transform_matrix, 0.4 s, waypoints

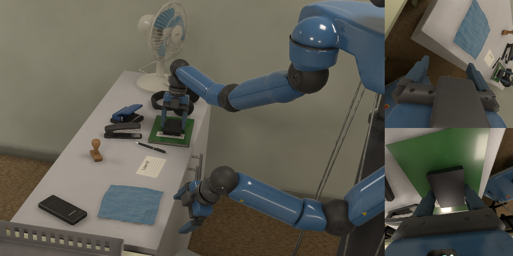R 19 -804 34, 18 11 -98, -63 77 -3, 69. L 434 -328 84, 4 -59 -81, -46 -73 51, 94. Camera 1377 563 1068, -64 -60 -48, -71 70 7
right matrix: -0.753 -0.635 0.175 0.019 -0.627 0.772 0.105 -0.804 -0.202 -0.031 -0.979 0.034; gripper: 0.069
left matrix: 0.885 -0.464 0.039 0.434 -0.356 -0.727 -0.588 -0.328 0.301 0.506 -0.808 0.084; gripper: 0.094

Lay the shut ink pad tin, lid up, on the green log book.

right matrix: -0.753 -0.635 0.174 0.019 -0.627 0.772 0.104 -0.804 -0.201 -0.031 -0.979 0.034; gripper: 0.091
left matrix: 0.885 -0.465 0.038 0.434 -0.356 -0.727 -0.587 -0.328 0.301 0.505 -0.809 0.085
